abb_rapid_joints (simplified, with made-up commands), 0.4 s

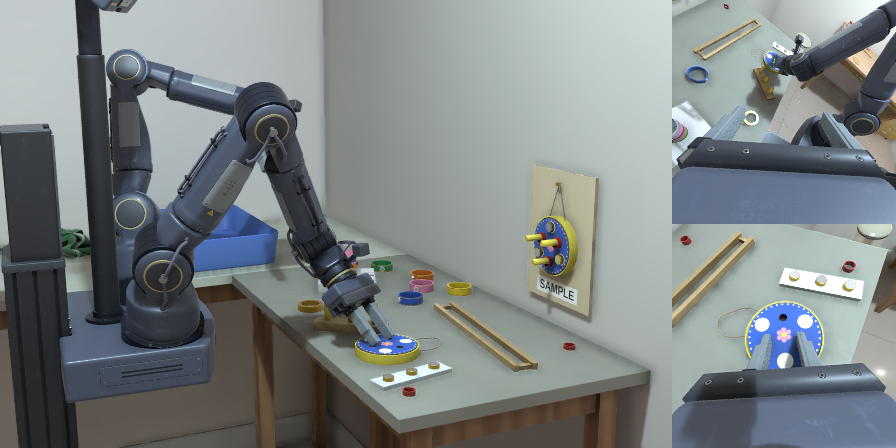R joints 11 30 11 127 77 -59 140, 435 -340 32, 37 -59 -72, -84 -54 0, 36. L joints -15 3 -3 107 36 65 120, 371 37 289, 2 -80 -60, -86 -33 40, 110. Torso joints 435. Base. Camera -172 -1765 579, 34 92 -21, 94 -35 -1
T_ROB_R: MoveAbsJ [10.6,29.8,11.3,127.0,76.9,-58.9,139.9], v10, fine, tool0;
T_ROB_R: g_MoveTo 36.2;
T_ROB_L: MoveAbsJ [-15.1,3.4,-2.7,107.2,35.9,64.9,119.6], v10, fine, tool0;
T_ROB_L: g_MoveTo 110.0;
Set_torso [435.2];
Set_base [0.0,0.0,0.0];

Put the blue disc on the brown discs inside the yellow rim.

T_ROB_R: MoveAbsJ [10.6,29.8,11.3,126.9,77.1,-58.9,139.6], v10, fine, tool0;
T_ROB_R: g_MoveTo 51.2;
